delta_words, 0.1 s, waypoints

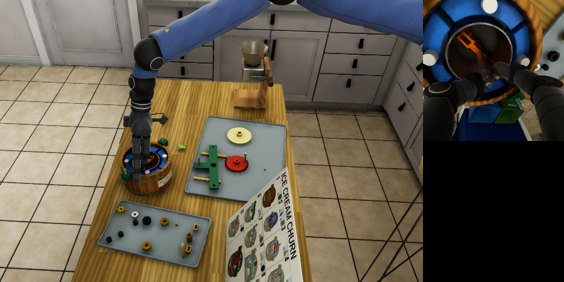R -226 845 833, -12 95 -29, 30 -24 -92, 37, tips 0 -10 176, 15 9 177, -15 90 178. Base. Camera 947, 1 67 74, 100 -1 0

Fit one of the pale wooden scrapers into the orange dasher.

R down 11 tipaway 0 close 15t500503499i500492497m500500500 B500500500
